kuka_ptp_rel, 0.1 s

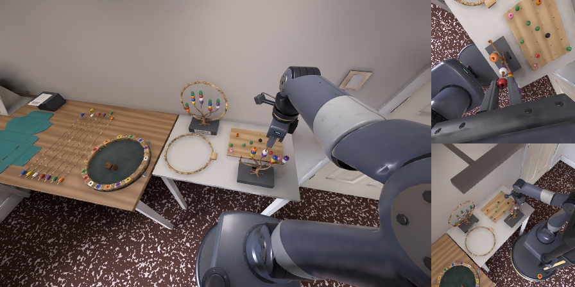R joints -8 3 100 0 77 112, 367 43 286, -1 0 -100, 97 -25 -1, 19. Torso joints 498. Base. Camera 12 168 714, 58 12 -81, 20 -98 0

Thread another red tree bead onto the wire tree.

PTP_REL {A1 -0.07, A2 0.30, A3 0.63, A4 0.00, A5 -0.93, A6 0.07}
GRIP(9.1)
